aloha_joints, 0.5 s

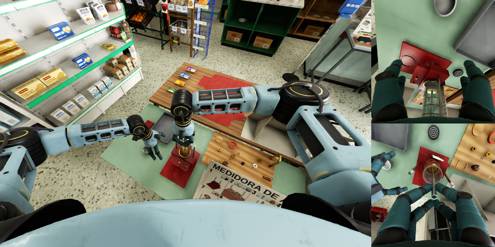R joints 82 18 -97 104 -96 84 6, 368 2 295, -8 -1 -100, -17 -99 3, 3, tips 18 -8 131, 19 11 132, -19 6 130, -19 -5 130. L joints 61 49 -97 104 -108 55 54, 397 138 160, -2 -26 -97, 100 -6 0, 112, tips 19 66 131, 19 -66 131, -19 -66 131, -19 66 131. Torso joints 874. Base. Camera 125 0 801, 55 -1 -84, -2 -100 0
[1.066, 0.855, -1.695, 1.813, -1.879, 0.966, 0.935, 1.00, 0.019, 0.066, 0.131, 0.019, -0.066, 0.131, -0.019, -0.066, 0.131, -0.019, 0.066, 0.131, 1.427, 0.316, -1.695, 1.808, -1.669, 1.459, 0.100, 0.03, 0.018, -0.008, 0.131, 0.019, 0.011, 0.132, -0.019, 0.006, 0.130, -0.019, -0.005, 0.130, 0.874, 0.000, 0.000, 0.000]

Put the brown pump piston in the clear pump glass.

[1.066, 0.855, -1.695, 1.813, -1.879, 0.966, 0.935, 1.00, 0.019, 0.066, 0.131, 0.019, -0.066, 0.131, -0.019, -0.066, 0.131, -0.019, 0.066, 0.131, 1.407, 0.315, -1.715, 1.797, -1.697, 1.434, 0.096, 0.00, 0.018, -0.007, 0.131, 0.019, 0.011, 0.131, -0.019, 0.007, 0.130, -0.019, -0.004, 0.130, 0.874, 0.000, 0.000, 0.000]
